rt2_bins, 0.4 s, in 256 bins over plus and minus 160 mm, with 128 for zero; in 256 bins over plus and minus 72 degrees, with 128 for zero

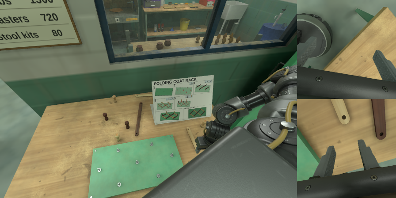R 197 -430 82, 0 0 -100, -49 -87 0, 44. L 330 450 163, 0 0 -100, 99 13 0, 110. Base. Camera 118 -43 768, 59 -36 -72, -52 -85 0

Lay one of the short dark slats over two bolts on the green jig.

0 119 70 119 128 128 133 153 128 128 128 128 128 128 0 128 128 128
